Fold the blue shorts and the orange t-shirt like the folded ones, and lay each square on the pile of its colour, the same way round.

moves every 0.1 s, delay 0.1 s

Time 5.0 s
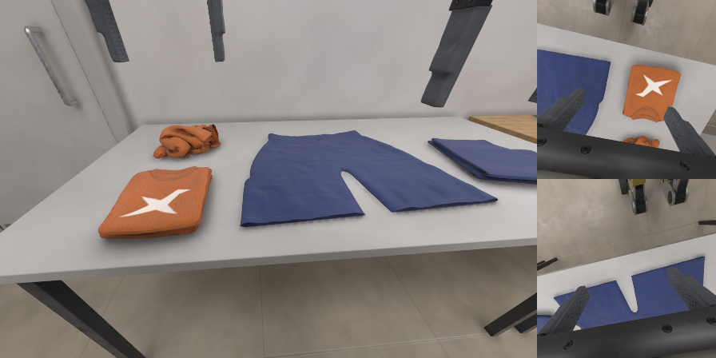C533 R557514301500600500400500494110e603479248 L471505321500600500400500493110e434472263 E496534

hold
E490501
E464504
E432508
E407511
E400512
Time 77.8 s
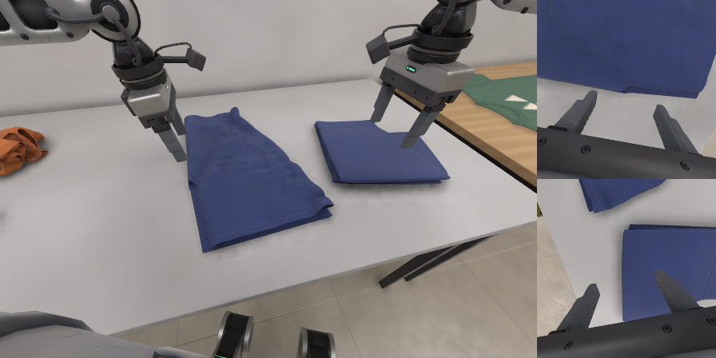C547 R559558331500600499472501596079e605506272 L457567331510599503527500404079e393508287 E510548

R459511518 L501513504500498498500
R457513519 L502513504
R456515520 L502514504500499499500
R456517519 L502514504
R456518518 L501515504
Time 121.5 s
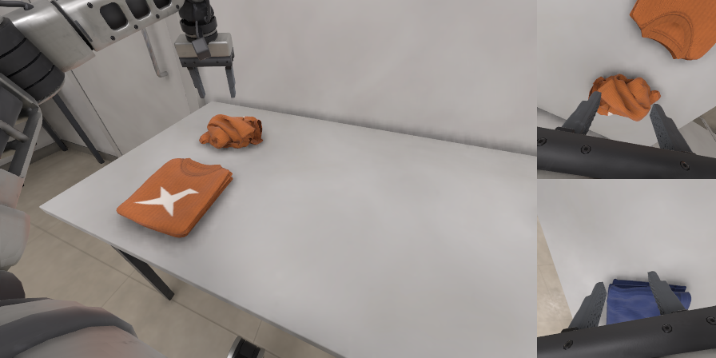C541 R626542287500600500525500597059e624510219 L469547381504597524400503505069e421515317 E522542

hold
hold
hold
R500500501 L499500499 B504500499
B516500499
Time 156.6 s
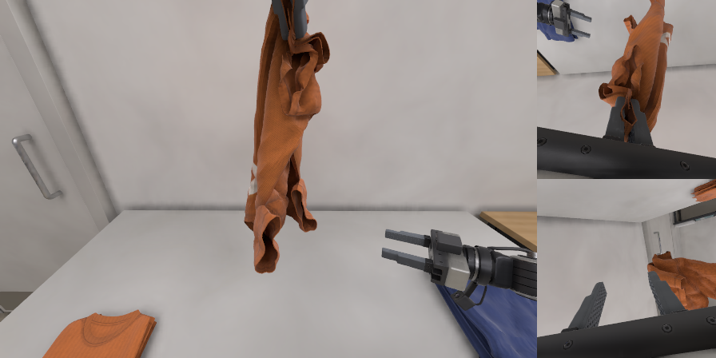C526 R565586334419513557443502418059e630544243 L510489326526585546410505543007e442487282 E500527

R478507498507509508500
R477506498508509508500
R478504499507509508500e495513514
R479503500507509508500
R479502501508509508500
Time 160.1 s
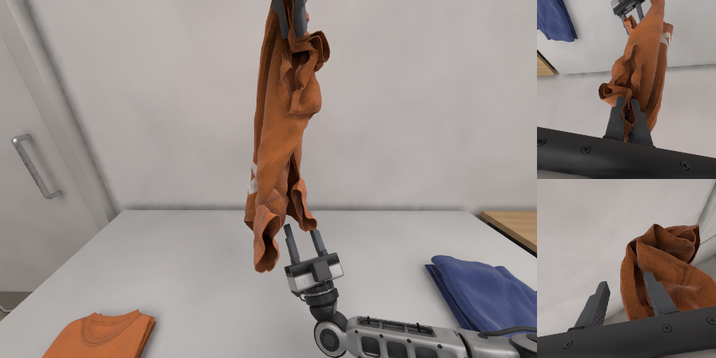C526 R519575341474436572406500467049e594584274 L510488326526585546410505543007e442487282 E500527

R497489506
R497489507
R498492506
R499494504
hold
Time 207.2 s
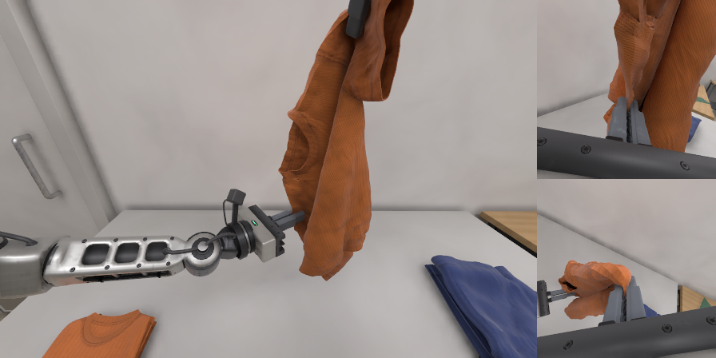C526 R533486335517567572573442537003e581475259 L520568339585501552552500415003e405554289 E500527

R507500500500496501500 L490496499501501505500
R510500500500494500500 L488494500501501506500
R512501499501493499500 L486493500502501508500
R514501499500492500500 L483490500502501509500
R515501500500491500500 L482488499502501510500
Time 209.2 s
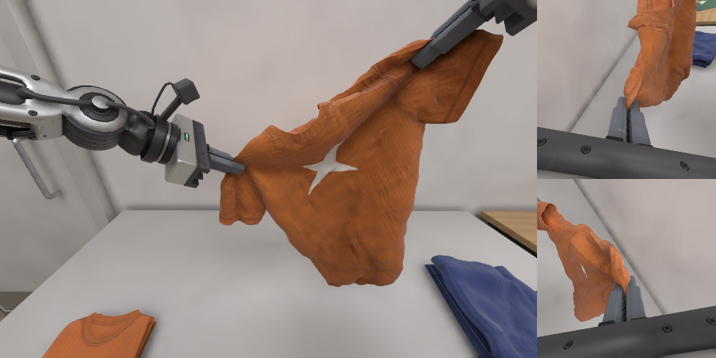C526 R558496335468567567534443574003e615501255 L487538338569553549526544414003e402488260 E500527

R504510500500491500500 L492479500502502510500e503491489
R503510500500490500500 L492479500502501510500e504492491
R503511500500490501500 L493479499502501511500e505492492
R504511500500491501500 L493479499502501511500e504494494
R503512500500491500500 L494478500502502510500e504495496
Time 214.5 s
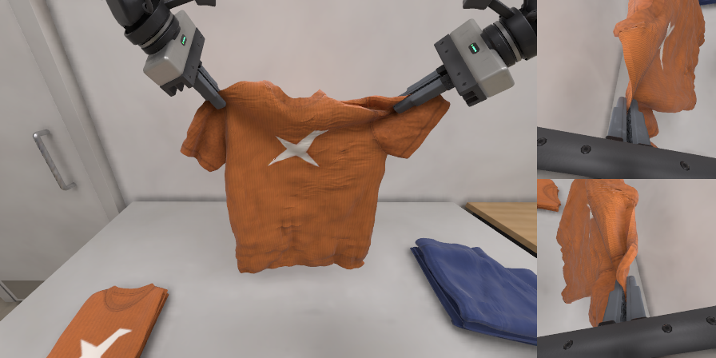C526 R562514351446564554503437577003e617513263 L479512354544570556498563423003e409488269 E500527

R502508528504501499500 L499504528504500500500
R502509527504501498500 L499505528504500500500
R502510526504501498500 L500505527504500500500
R501510526504501499500 L500505526504500500500
R501510526504501499500 L500506525504500500500
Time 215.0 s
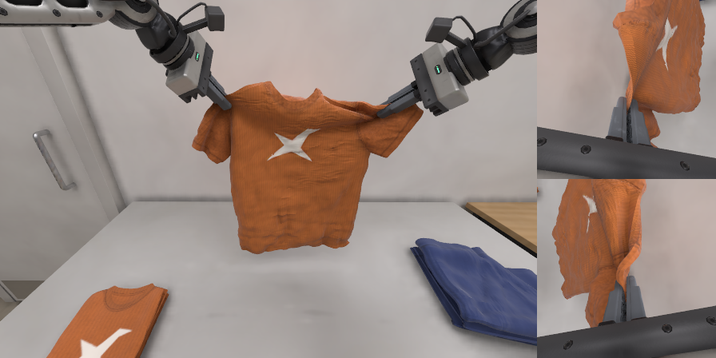C526 R563520367448561560502431572003e613514271 L479515369544566561498569427003e414493278 E500527

R501511525504501499500e491501512 L500507525505500500500
R501512524504500500500 L500508525505500499500
R501513524504500500500 L501510524504500499500
R501513525504500500500 L501512524504500500500e511509512
R501515524505500500500 L501514524504500500500
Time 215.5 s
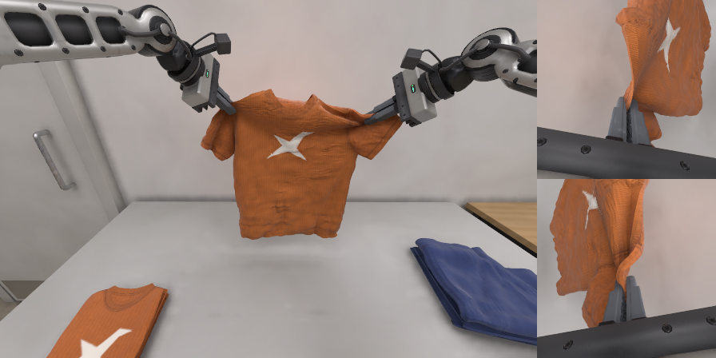C526 R564526381448557564502426567003e607517278 L479520383545561566498574433003e419498285 E500527

R501516523505500500500 L500515523504499500500
R501517523504501500500 L500518523505500500500
R500518523504501500500 L500519522505500500500
R500519522504500500500 L500520521504500500500
R501518520504500500500 L501519520504500500500
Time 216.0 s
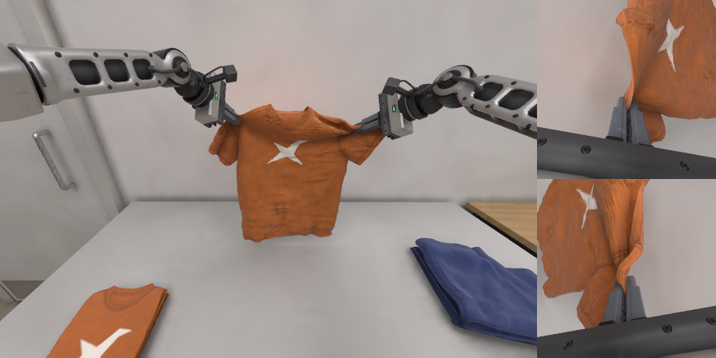C526 R564536393449552568502421561003e602523286 L480530396544555570498579439003e424507292 E500527

R501516517504500499500 L501517517503500500500
R501512513 L500514513503500499500
R501508509502500500500 L500509508
R500505505 L500505505
hold
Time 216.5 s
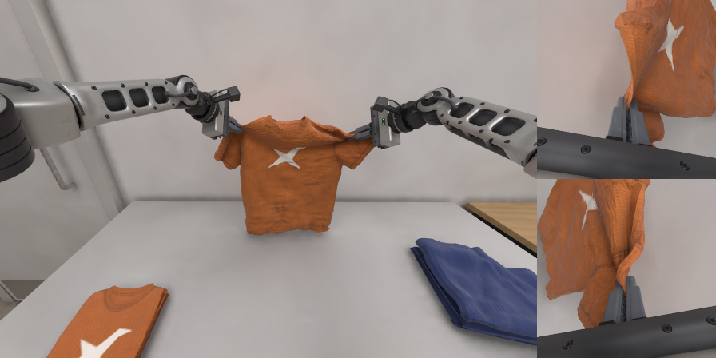C526 R564543400449549571501418557003e597528290 L480537402545552573499582442003e427514296 E500527

R500500500500501500500
hold
hold
hold
hold
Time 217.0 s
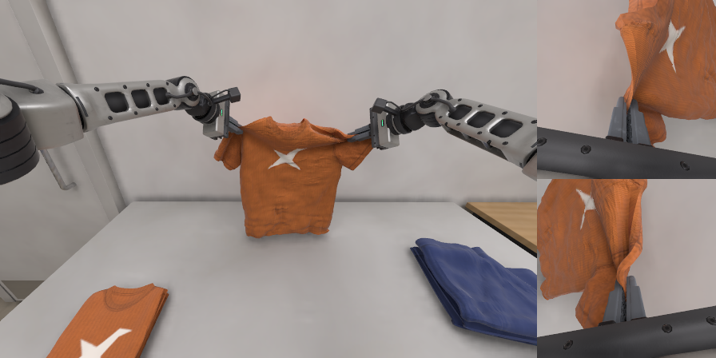C526 R564543400449549571502418557003e597528290 L480537402545552573499582442003e427514296 E500527

hold
hold
hold
hold
hold
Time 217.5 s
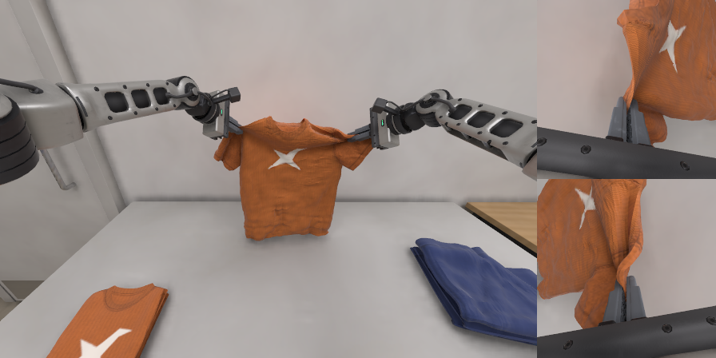C526 R564543400449549571502418558003e597528290 L480537402545552573499582442003e427514296 E500527

hold
hold
hold
hold
hold
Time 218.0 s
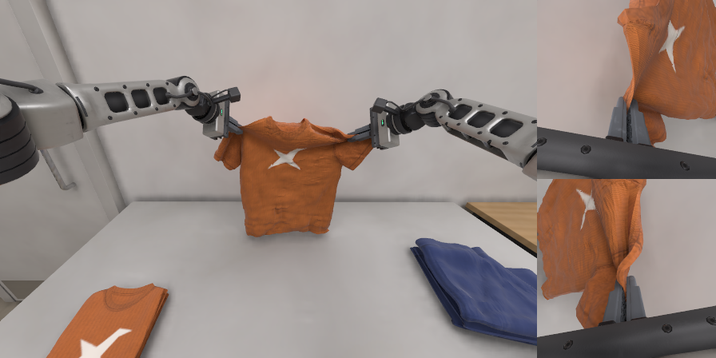C526 R564543400449549571502418558003e597528290 L480537402545552573499582442003e427514296 E500527

hold
hold
hold
hold
hold
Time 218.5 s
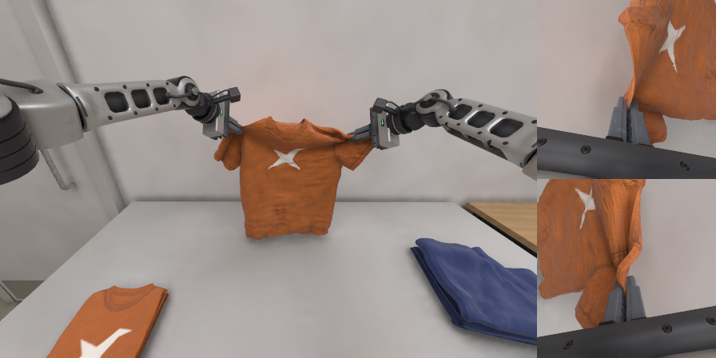C526 R564543400449549571502418558003e597528290 L480537402545552573499582442003e427514296 E500527

R500501499 L500501498
R500503497 L500503496
R501505494 L499505494501500501500
R501508492 L499507491
R500511488 L499509486
R499514485 L499512483500499500500
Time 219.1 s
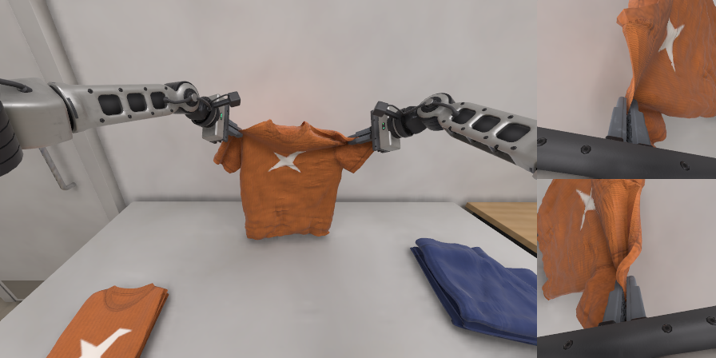C526 R564546397449549571502418558003e602529286 L480540399544552573498582443003e422511293 E500527

R500517482 L499516480
R500520480 L500520477
R500522478e519503482 L499523475
R500522478e517503483 L499523475e494485489
R499519480e513504485 L499521479e497489492
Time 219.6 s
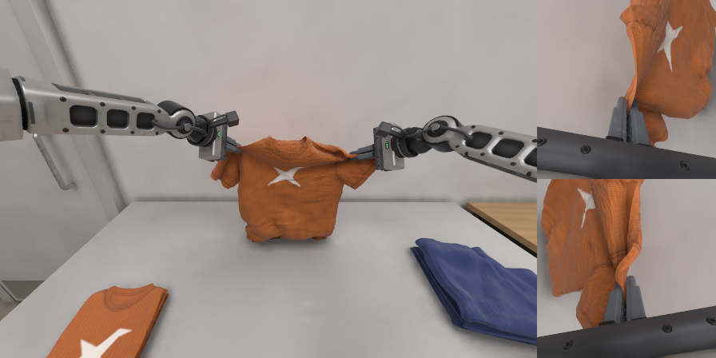C526 R564555387449549571502418557003e611531279 L479549388544552573498582443003e418504288 E500527

R499518483499499500500e510504488 L500519482e501490494
R500517485 L500519483499500500500
R500520482 L500522480498500500500
R499522479 L499525477
R499523478499500500500 L499525476
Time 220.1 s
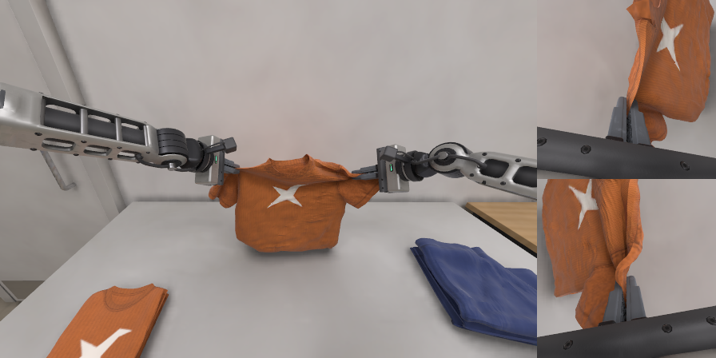C526 R564566377449549570501419558003e617534271 L479561377544553573498581442003e413504285 E500527

R500524478 L499525477
R500524477 L499525477
R499524477499500500500 L499525476499500500500
R499524478 L499525476
R500524478499500500500 L500526476
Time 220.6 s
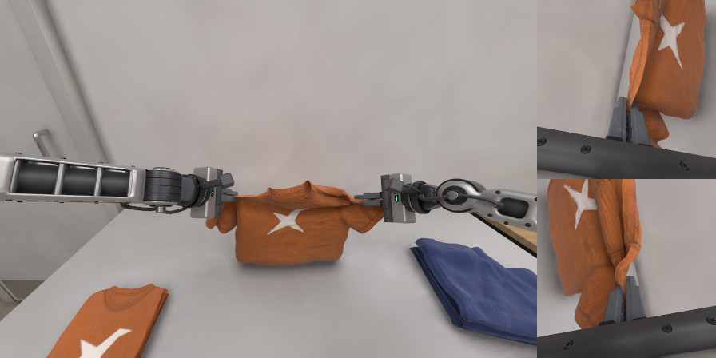C526 R563580363449550570502419559003e623537262 L478576362544554572499581441003e398523284 E500527

R500525477 L500526476e487528495
R499524477499500500500 L500526476499501500500e488528494
R499524478 L499526476
R499524478499500500500 L499526476499500500500
R499524477e502504494 L500526476e492527492
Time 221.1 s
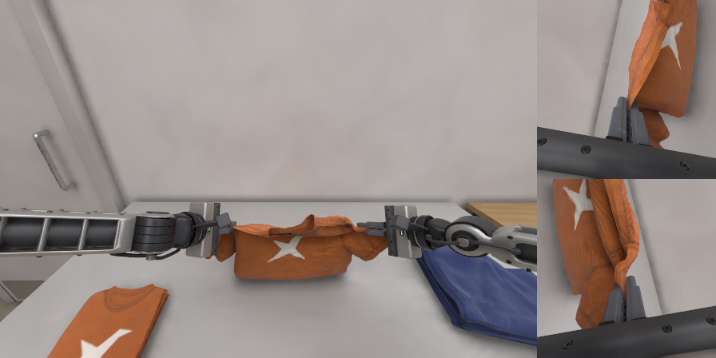C526 R563594351449551569502420560003e626539255 L478591349544555571498580440003e392537280 E500527

R499523478499500500500e504512488 L500525476499500500500e491535488
R500520481 L500522479e490543483
R501518483 L500518482e493547479
R500515486 L500516484499500500500e495550474
R499515486499500500500 L499517484e499551470
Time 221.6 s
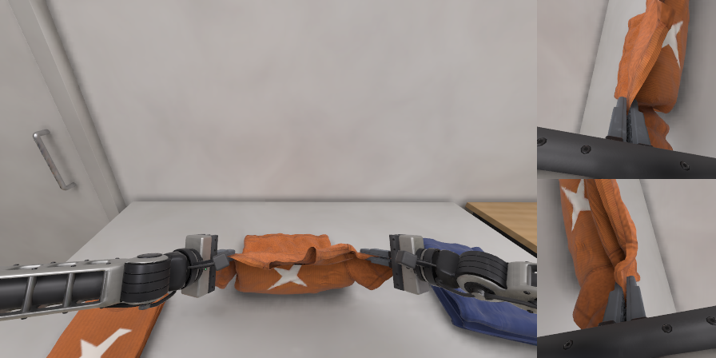C526 R563605340449552569502421561003e628546249 L478603337544556571498579439003e388561270 E500527

R499515485 L499518484e503550467
R500516485499500500500 L500517484499500500500e508550464
R500517484498500500500 L500517483e513550459
R499517483 L500519482499500499500e518548454
R499518482499500500500 L499520481e524545449
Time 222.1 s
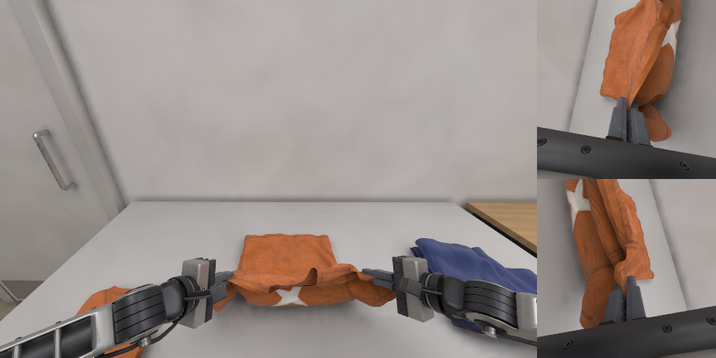C526 R562614332449553567502422563003e629551243 L478612328544557569498578437003e394588249 E500527

R500521479498500500500 L499522478498500500500e532543443
R500523477 L498524475e537536440
R499522477498500500500 L498524475498499501500e535525444
R499521477 L498523476498499501500e530514452
R500519477498500500500 L499521476498500500500e524507458
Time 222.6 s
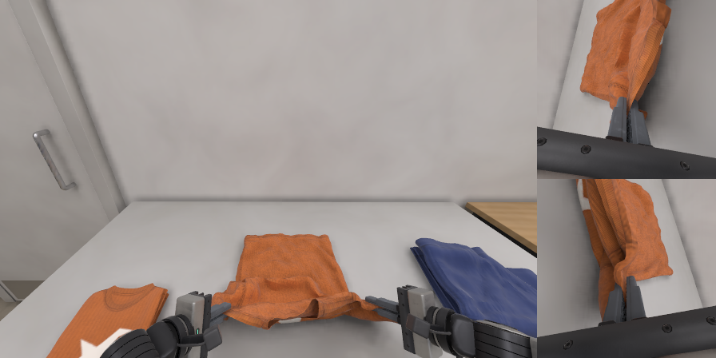C526 R562624321449555566502424565003e629556237 L477623317544559568498576435003e408603225 E500527

R500519476497500500500 L499520475498500500500e519502463
R500516479497500500500 L500517478498499500500e514499470
R500513482 L500513482498499500500e510497477
R499510486498500500500 L500511485498500501500e507497482
R499508489 L500508488e505497486
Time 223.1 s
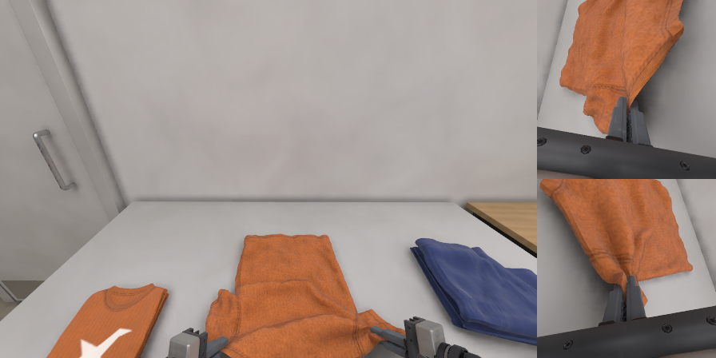C526 R562634309448558563502427568003e628562227 L477634304543562565498573432003e418604204 E500527

R500505493 L500505492499500500500e503498491
R500503495 L500503495e502499495
Le501500498
hold
hold
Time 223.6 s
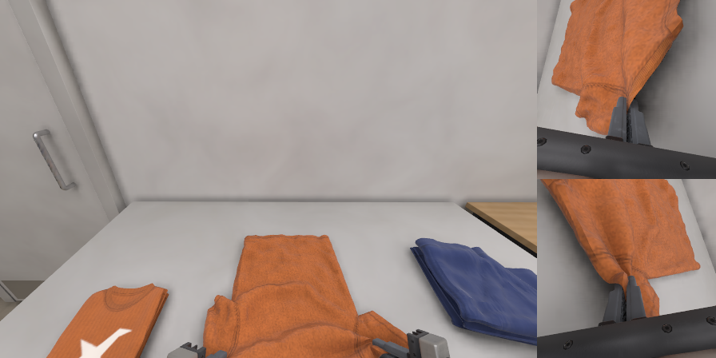C526 R562636306448558563502428569003e627563225 L477636300543563565498572431003e419603201 E500527

R500500500 L500500500
E500502
E498517
E494544
E489574
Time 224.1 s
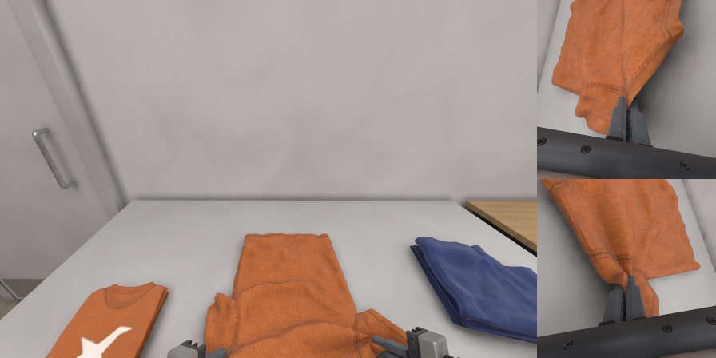C527 R562635306448558563502428569003e627562225 L477635301543563565498572431003e419602201 E500528

E487592
E487589
E491565
hold
hold
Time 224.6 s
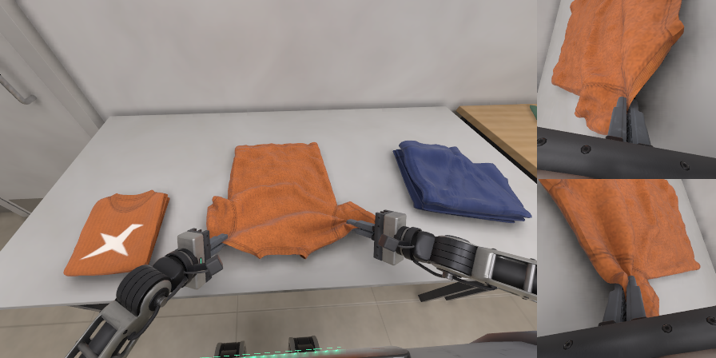C552 R557625313445558559498428569003e627552237 L472625303539563567502572431003e421592200 E496553

hold
hold
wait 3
R500500499499500500500 L500501499
R500501497 L500501498
R500501495 L500501495499501499500e501498496
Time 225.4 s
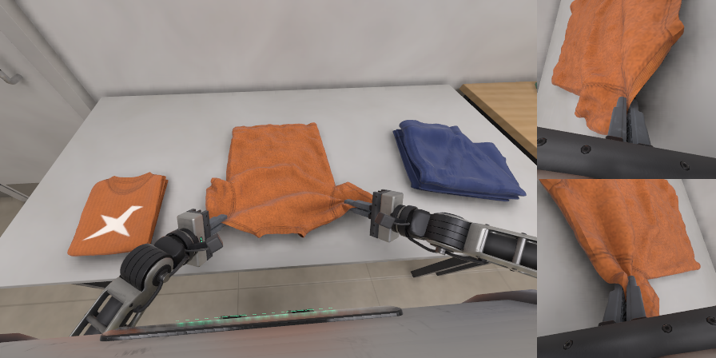C554 R556625314445559559498428570003e627551238 L472625303539563567503572431003e421592200 E496555

R499501493499499500500 L501501493498501499500e504498494
R499502491498499500500 L501502492498501499500e505498493
R500502490497499500500 L501503491498501499500e504498492
R500502489497499501500 L501503490497501499500
R500502490498499501500 L501502492497501499500
